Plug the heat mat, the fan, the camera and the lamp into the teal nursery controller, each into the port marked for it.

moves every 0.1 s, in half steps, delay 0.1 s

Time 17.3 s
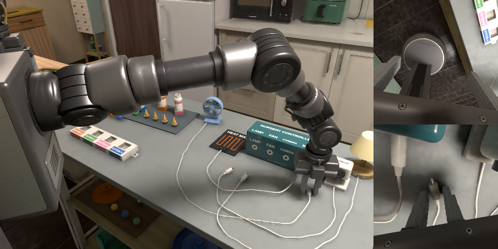C531 R586663417500600500598500479024e540550397 L375575446500600500596500527110e321488414

R500498500
R500500500498500499476
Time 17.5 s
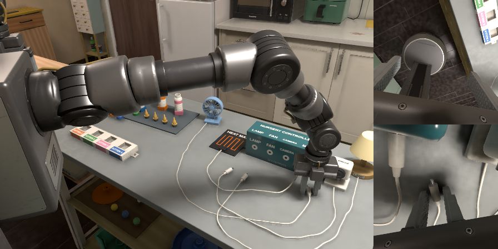C531 R586663417500600500598500479024e540550397 L375575446500600500596500527110e321488414

R500500500
R500500500500500500500
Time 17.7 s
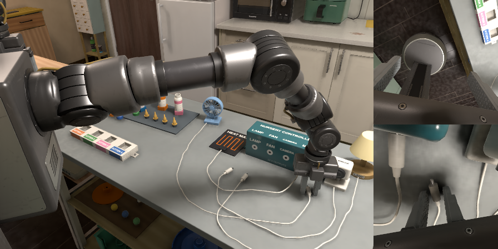C531 R586663417500600500598500479024e540550397 L375575446500600500596500527110e321488414

hold
R498498499
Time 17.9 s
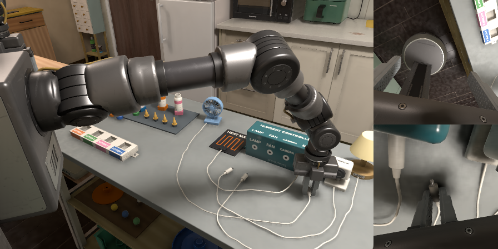C531 R586663417500600500598500479012e540550398 L375575446500600500596500527110e321488414

hold
R500496500
R500480500500504500500
